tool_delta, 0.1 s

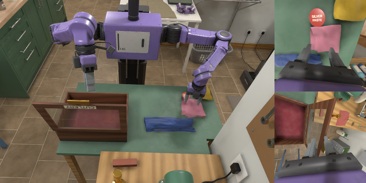R -156 517 499, 4 92 -40, 39 -38 -84, 28. L 352 847 718, 0 100 0, 98 0 -22, 60. Base. Camera 931, 3 73 68, 100 -4 0

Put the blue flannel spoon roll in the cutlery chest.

R524493496507500476504 L491501497500500513500 B500500500
